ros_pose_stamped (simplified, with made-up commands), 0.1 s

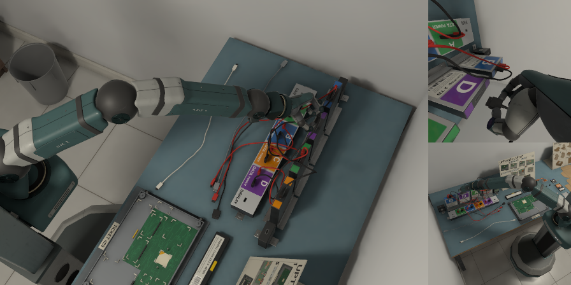R 599 -614 195, -3 -74 -67, 100 -4 0, 9, tips 18 30 107, 18 63 108, 6 45 63. Base. Camera -86 -764 1431, 36 28 -89, 49 -87 -7
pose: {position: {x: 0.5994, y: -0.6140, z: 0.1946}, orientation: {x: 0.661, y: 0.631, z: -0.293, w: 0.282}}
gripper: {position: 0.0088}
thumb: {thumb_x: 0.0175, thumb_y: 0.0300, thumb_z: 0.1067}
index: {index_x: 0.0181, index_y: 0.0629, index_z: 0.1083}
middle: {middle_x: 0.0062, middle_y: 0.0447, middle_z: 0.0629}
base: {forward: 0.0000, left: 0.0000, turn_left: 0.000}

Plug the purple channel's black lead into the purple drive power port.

pose: {position: {x: 0.6066, y: -0.6163, z: 0.1948}, orientation: {x: 0.600, y: 0.660, z: -0.342, w: 0.297}}
gripper: {position: 0.0000}
thumb: {thumb_x: 0.0182, thumb_y: 0.0389, thumb_z: 0.1031}
index: {index_x: 0.0189, index_y: 0.0532, index_z: 0.1038}
middle: {middle_x: 0.0062, middle_y: 0.0448, middle_z: 0.0629}
base: {forward: 0.0001, left: 0.0000, turn_left: 0.001}
